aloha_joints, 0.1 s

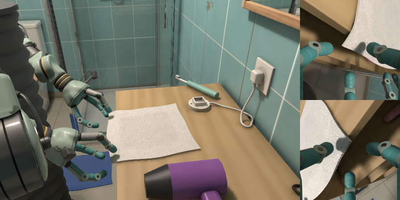R joints -28 52 -57 128 -12 -115 -26, 178 -369 839, 63 -51 -59, -46 37 -81, 55, tips 0 -36 147, 31 18 146, -31 18 146. L joints 42 8 -103 97 15 -41 -124, 312 -219 839, 22 -78 -59, 16 -57 81, 56, tips 0 36 147, 31 -18 147, -32 -19 147. Torso joints 494. Camera -109 -752 1288, 67 53 -51, 61 -79 -2
[0.740, 0.135, -1.792, 1.694, 0.257, -0.718, -2.160, 0.40, 0.000, 0.036, 0.147, 0.031, -0.018, 0.147, -0.032, -0.019, 0.147, -0.481, 0.904, -0.989, 2.242, -0.215, -2.007, -0.455, 0.39, 0.000, -0.036, 0.147, 0.031, 0.018, 0.146, -0.031, 0.018, 0.146, 0.494]

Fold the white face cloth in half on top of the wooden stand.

[0.686, 0.117, -1.749, 1.658, 0.199, -0.737, -2.138, 0.40, 0.000, 0.036, 0.147, 0.031, -0.018, 0.147, -0.032, -0.018, 0.147, -0.430, 0.923, -0.988, 2.188, -0.184, -1.966, -0.439, 0.39, 0.000, -0.036, 0.146, 0.031, 0.018, 0.146, -0.031, 0.018, 0.146, 0.494]
